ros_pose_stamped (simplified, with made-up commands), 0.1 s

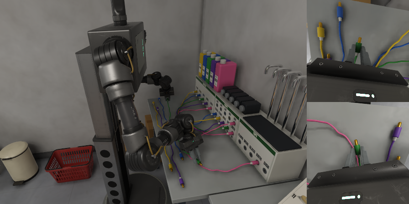R 407 -220 53, 31 -29 -90, -80 -60 -8, 16. L 247 438 56, 5 42 -91, 100 5 8, 16. Base. Camera 292 -913 745, -11 88 -46, 99 9 -6
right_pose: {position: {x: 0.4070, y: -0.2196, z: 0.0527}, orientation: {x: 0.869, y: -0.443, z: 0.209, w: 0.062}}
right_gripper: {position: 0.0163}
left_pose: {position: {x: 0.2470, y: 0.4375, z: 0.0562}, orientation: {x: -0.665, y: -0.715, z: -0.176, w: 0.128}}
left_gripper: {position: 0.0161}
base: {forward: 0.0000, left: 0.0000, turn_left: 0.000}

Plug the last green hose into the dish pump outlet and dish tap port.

right_pose: {position: {x: 0.4362, y: -0.2235, z: 0.0736}, orientation: {x: 0.907, y: -0.356, z: 0.223, w: 0.016}}
right_gripper: {position: 0.0003}
left_pose: {position: {x: 0.2838, y: 0.4068, z: 0.0903}, orientation: {x: -0.745, y: -0.629, z: -0.206, w: 0.090}}
left_gripper: {position: 0.0005}
base: {forward: -0.0001, left: 0.0000, turn_left: 0.000}
